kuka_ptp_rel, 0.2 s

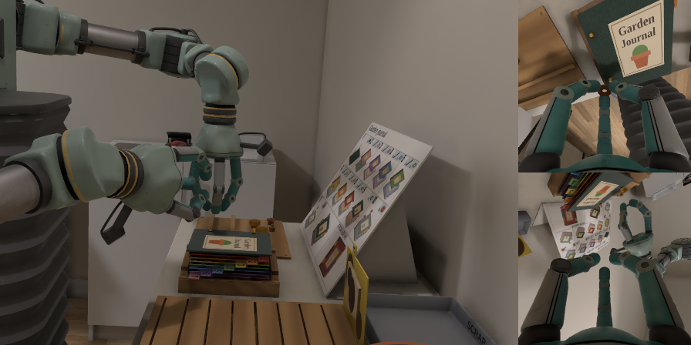R joints 18 58 -44 137 38 -26 -7, 423 -101 998, 59 78 -22, -36 50 79, 17, tips 0 -16 146, 14 8 147, -14 8 147. L joints 84 28 -95 106 -129 102 -39, 460 92 921, 0 0 -100, 6 -100 0, 15, tips 0 16 146, 14 -8 146, -13 -7 146. Torso joints 401. Base. Camera 414 -905 1168, 12 98 -18, 99 -11 6

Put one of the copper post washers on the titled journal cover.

R: PTP_REL {A1 -0.01, A2 0.02, A3 0.00, A4 -0.01, A5 0.00, A6 0.05, A7 -0.02}
R: GRIP(17.1)
L: PTP_REL {A1 -0.43, A2 -0.65, A3 -0.16, A4 0.07, A5 -0.52, A6 0.03, A7 1.56}
L: GRIP(0.3)
